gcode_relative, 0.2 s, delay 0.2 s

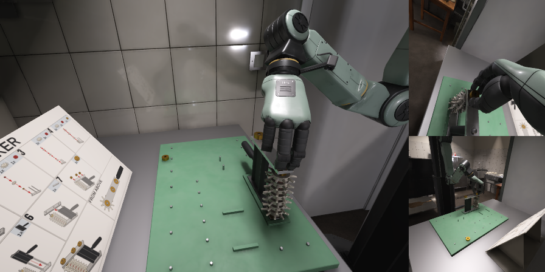R 472 144 191, 0 -1 -100, 26 97 -1, 19, tips 19 37 149, 31 74 150, 8 75 150, -13 49 79. Base. Camera 631 481 422, 2 -89 -46, -100 0 -4

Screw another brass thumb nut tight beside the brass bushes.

G91 G1 X-0.5 Y0.5 Z-0.3 A0.1 B-0.1 C-13.3 S2.8
M100 (middle) 0.1 -1.2 0.1
M100 (ring) 0.0 0.0 -1.2
